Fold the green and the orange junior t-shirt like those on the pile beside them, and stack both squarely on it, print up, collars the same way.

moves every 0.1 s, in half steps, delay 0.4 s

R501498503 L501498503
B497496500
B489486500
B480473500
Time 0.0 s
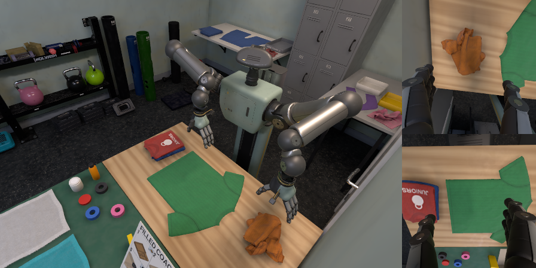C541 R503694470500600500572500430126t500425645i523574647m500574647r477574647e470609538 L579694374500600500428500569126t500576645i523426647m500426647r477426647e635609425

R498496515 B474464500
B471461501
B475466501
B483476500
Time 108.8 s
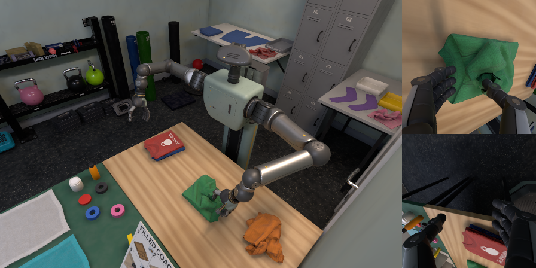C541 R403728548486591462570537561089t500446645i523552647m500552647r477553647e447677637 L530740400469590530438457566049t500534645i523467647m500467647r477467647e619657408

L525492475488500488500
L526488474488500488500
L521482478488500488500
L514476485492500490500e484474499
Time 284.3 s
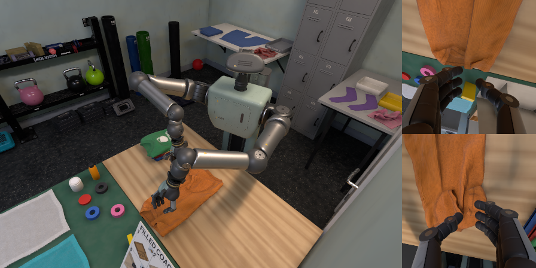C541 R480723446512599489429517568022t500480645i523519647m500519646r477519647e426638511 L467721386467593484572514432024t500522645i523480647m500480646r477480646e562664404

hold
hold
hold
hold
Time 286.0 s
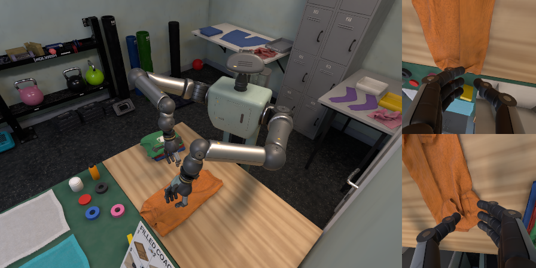C541 R471718447514598484451521585033t500474645i523525647m500525646r477524647e422639521 L481715388469594490561512422016t500517645i523484647m500484646r477483646e576653399

R484494492502532497500 L540492504493532496500t500493497i500504499m500505499r500504499e532468501
R482496491502532497500 L539492505495532497500t500503502i500499501m500499501r500500501e531466503
R483496489501532498500 L535494508495532497500m500498501e527468505
R485496491501532498500e504492498 L532494508493532496500t500506502
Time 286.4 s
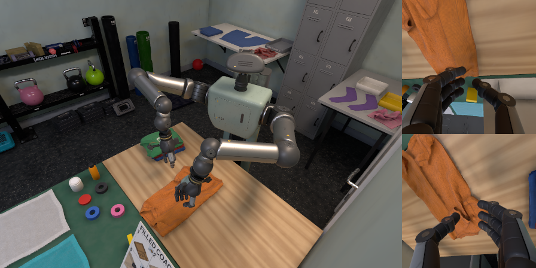C541 R466717445512598482474521594034t500474645i523525647m500525646r477525647e422640522 L490713387469595493540506409010t500514644i523486646m500486646r477485646e586646398

R487496490502532497500e507482497 L530494512493532496500
R488496488500532496500e506488494 L527494514495532497500i500499500
R488498488499530497500 L524498517495532497500
R486500489501530498500 L521500520495532497500
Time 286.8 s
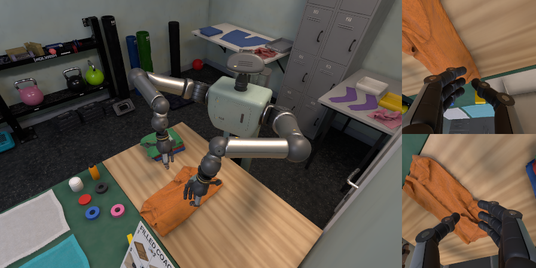C541 R462717443510598481498520598034t500474645i523525647m500525646r477525647e422640522 L498712388471596496517501401012t500515645i523486647m500486647r477485647e592640399

R488500488502532497500 L520500522495532497500
R490498486502532497500 L520500524497532498500
R491498485502532497500 L520500529496532500500
R493500484502532497500 L517502529496532500500
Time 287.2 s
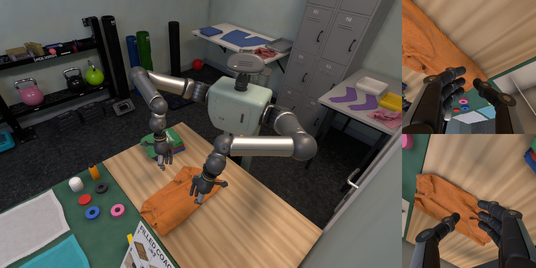C541 R459717440508597479522519596034t500474645i523525647m500525646r477525647e423638522 L503712392473596499492497400014t500517645i523485647m500485647r477485647e596638399

R493502484500530496500 L517502529495532497500
R492502483500532496500 L516502531495532497500
R492500483502532497500e507496481 L515504533496532500500
R493502484502532497500e508496479 L513504532496532500500
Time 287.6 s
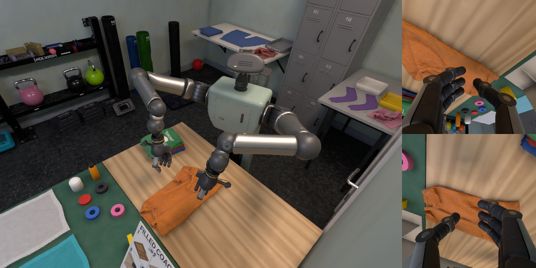C541 R457717437506598479545516588034t500474645i523525647m500525646r477525647e423639519 L506712397474597502468493405014t500517645i523485647m500485647r477485647e600637399

R496502483502530497500e505498480 L512504531496532500500
R496502483500532496500e510490480 L511504532497532498500
R496504483500532496500e513486480 L509504531497532498500
R496502483502532497500e511492479 L507504530494532499500
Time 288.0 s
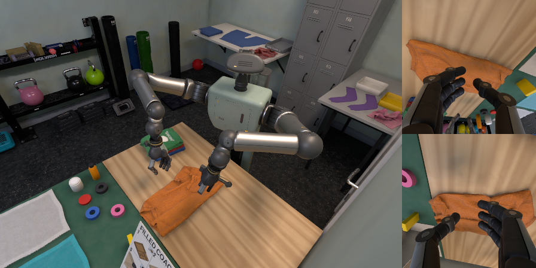C541 R455717433504598479565513575034t500474645i523525647m500525646r477525647e424639516 L509713404476597504446491416014t500517645i523485647m500485647r477485647e601637399

R497502482502532497500e510496476 L505506529494532499500
R499504483500530496500e507504476 L502506527496532500500
R497504482500530496500 L499506525496532500500
R499504483502532497500 L499506525497532498500e480490506
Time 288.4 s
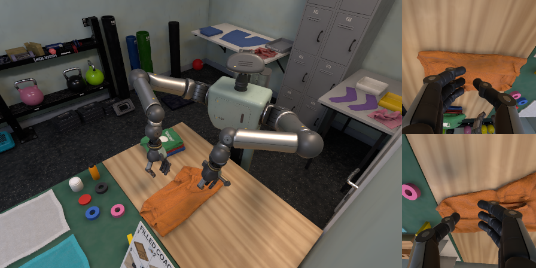C541 R453718429502598480582510556034t500474645i523525647m500525646r477525647e426636512 L511714410479598506427489432014t500517645i523485647m500485647r477485647e600635400

R499504486502532497500 L496506521496532500500
R499504486502532497500 L495506520494534501500
R501504487499532497500 L493508519496532502500
R502504485499532497500 L492508521496532502500
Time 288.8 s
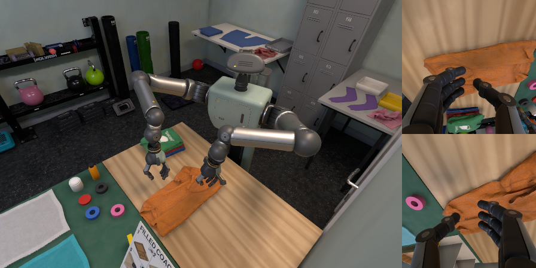C541 R452720425501598481593506536034t500474645i523525647m500525646r477525647e428637507 L511716416482598508413488452014t500517645i523485647m500485647r477485647e597634401

R502506485501532498500 L489510521496532502500
R503508483501530498500e516494474 L488510523496532502500
R505508484501532498500e519486477 L488512523496532502500
R505508484499532497500e517492476 L488512523496532502500
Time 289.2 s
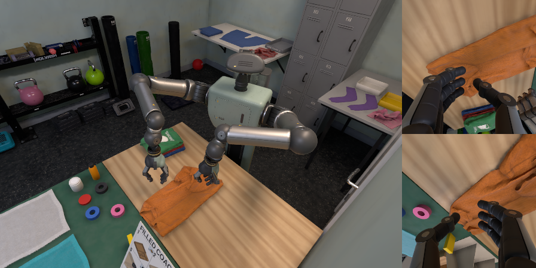C541 R452721421499598481599503512034t500474645i523525647m500525646r477525647e429639503 L509718420483598509404486476014t500517645i523485647m500485647r477485647e594633401

R505508484499530497500 L485512524496532502500e472512499
R505510484502530497500 L483514527496532502500e469512500
R506512483502532497500 L481516526498532503500e468506506
R508512484499532497500 L481516526498532503500e469504509
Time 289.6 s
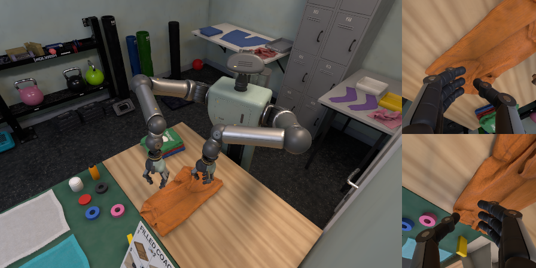C541 R453723417496598483599502488034t500474645i523525647m500525646r477525647e432637498 L506721425484598510401484501014t500517645i523485647m500485647r477485647e589633402

R509512485499532497500 L483516527496532502500
R508512484501532498500 L480516528496532502500
R509512482501530498500 L478516529496532502500
R511514483501530498500e521504470 L479516527496530502500
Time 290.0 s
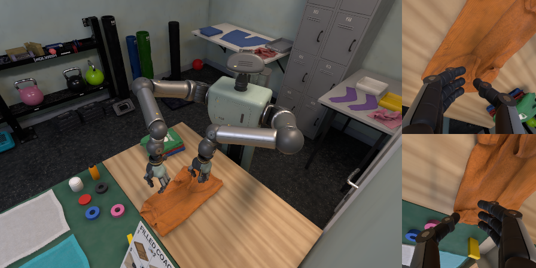C541 R454726413495599485593499464034t500474645i523525647m500525646r477525647e435639493 L502725430486598512405483525014t500517645i523485647m500485647r477485647e582635403

R511512486499528497500e523494474 L480516525496528502500
R510510487499524497500e518498478 L482514522498524503500
R508506491501518498500 L487510518499518502500
R506504494500514500500 L493506512499514502500
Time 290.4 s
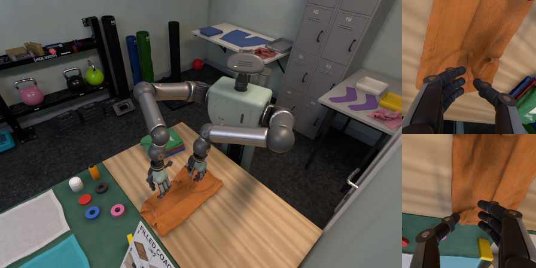C541 R455729409493599487582498443034t500474645i523525647m500525646r477525647e438641487 L497729436488598512414483548014t500517645i523485647m500485647r477485647e575635406

R504502498 L498504508
R502500501500502500500 L501500503
hold
hold
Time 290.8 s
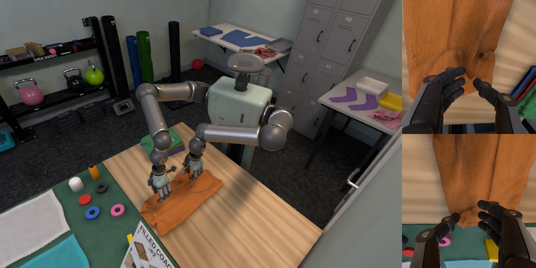C541 R457731407493599488573497431034t500474645i523525647m500525646r477525647e441641484 L493731440488598513422483561014t500517645i523485647m500485647r477485647e570636408

hold
hold
hold
L500500500
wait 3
R507524507
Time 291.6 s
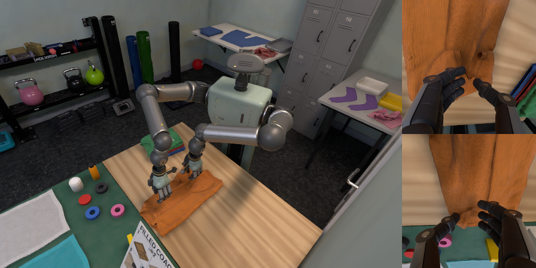C541 R457731407493599488572497431034t500474645i523525647m500525646r477525647e441641483 L493731440488598513423483561014t500517645i523485647m500485647r477485647e569636408

R512550512
R510558514
R508550510
R506536506 L499500502
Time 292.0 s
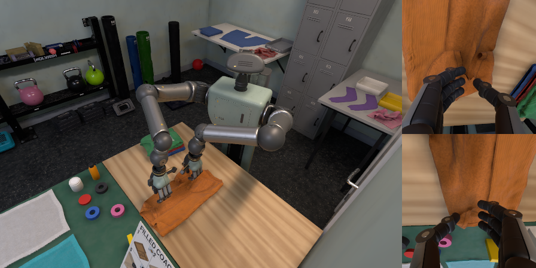C541 R457733407493599488572497431034t500474645i523525647m500525646r477525647e441642483 L493732440488598513423483561014t500517645i523485647m500485647r477485647e569636408

R504522505
R499510502 L500500504
R495504497 L500502504
R487500490502500501500 L498502503
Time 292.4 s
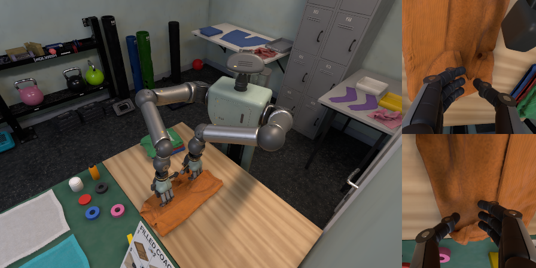C541 R458745409493599488572497431034t500474645i523525647m500525646r477525647e439648482 L493732440488598513423483561014t500517645i523485647m500485647r477485647e569636408

R483498485501500503500 L496502502
R481498481 L498502503
R478498479501500503500 L497504505
R476498478 L491510506498502499500
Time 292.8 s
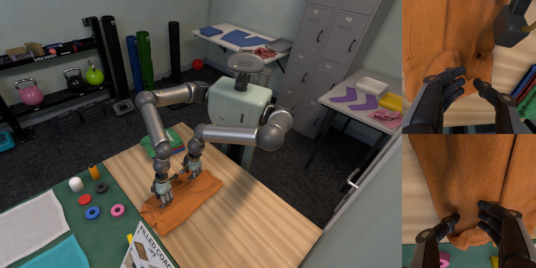C541 R457747408493599489572498431034t500474645i523525647m500525646r477525647e439650481 L492732440488598513423483561014t500517645i523485647m500485647r477485647e568636408

R475498480e519498481 L488518509
R474498481501500503500e518500483 L483528513499504502500
R476496478 L479534515
R477498481 L481534512499502502500
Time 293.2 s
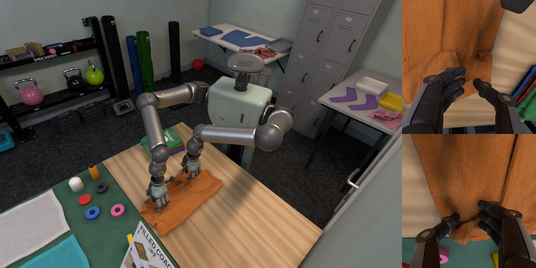C541 R452746403491599489572499431034t500474645i523525647m500525646r477525647e442650479 L490734441488599513423483562014t500517645i523485647m500485647r477485647e566637409

R477498484 L485530509499504502500
R474498484 L491524506
R473498483 L498520503
R473498483 L502514501
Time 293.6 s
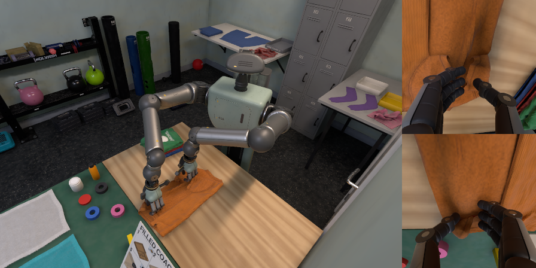C541 R446746399490599490572500431034t500474645i523525647m500525646r477525647e445651476 L486741444488599512425483563014t500517645i523485647m500485647r477485647e560642411

R474498484 L502510501
R474496489 L498504503500498500500
R476496493 L496500507
R482496496 L493498512
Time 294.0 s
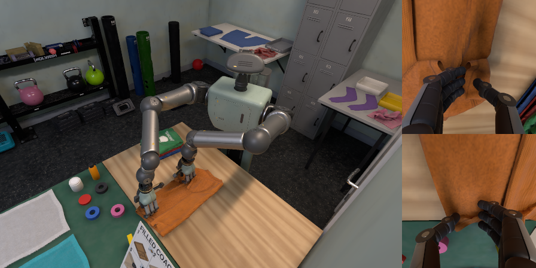C541 R440747395491599490572500431034t500474645i523525647m500525646r477525647e447652473 L484746444488599512426483565014t500517645i523485647m500485647r477485647e558645411

R488494500 L490498513500498500500
R494482506 L489498514
R495468511498500499500 L487498518
R501456514497498498500 L486498519500498500500
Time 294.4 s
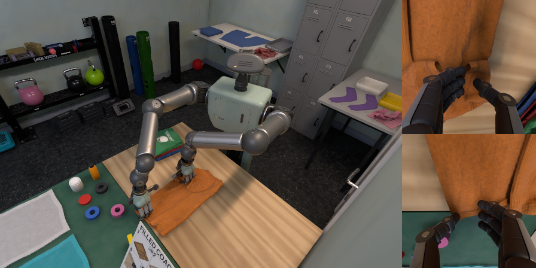C541 R434746393490599490572500431034t500474645i523525647m500525646r477525647e449654472 L483747446488599512425483564014t500517645i523485647m500485647r477485647e556645412

R504448517496498495500 L483498520
R510456522 L485498521
R514466530502500497500 L483498520500498500500
R517474529505500496500e496476514 L483498520
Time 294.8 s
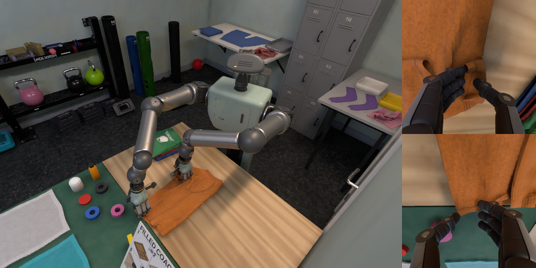C541 R433740394491599488573498431034t500474645i523525647m500525646r477525647e446650475 L480747449488599512424483563014t500517645i523485647m500485647r477485647e553646414

R518482525e499484506 L486498519500498500500
R512488515503502499500 L486498519500498500500
L483498520500496500500
R502498501 L480500521
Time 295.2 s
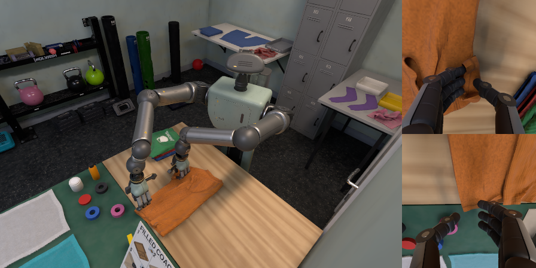C541 R435733400495599489573496432034t500474645i523525647m500525646r477525647e442644480 L475747453488599512423483562014t500517645i523485647m500485647r477485647e548647418

L479500522500496500500
L478498524
L478498524500496500500
L479498522500496500500
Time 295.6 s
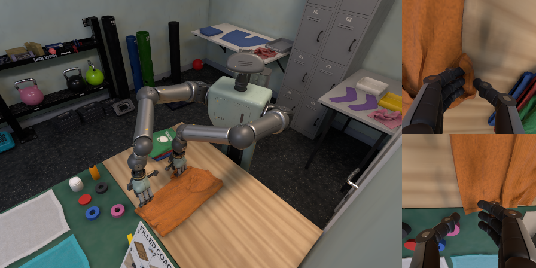C541 R436731401495599490572497431034t500474645i523525647m500525646r477525647e442643481 L471747458488599512422483560014t500517645i523485647m500485647r477485647e544648421

L480498521502496501500
L484498518502496501500
L487500518500496500500
L490500513500496500500
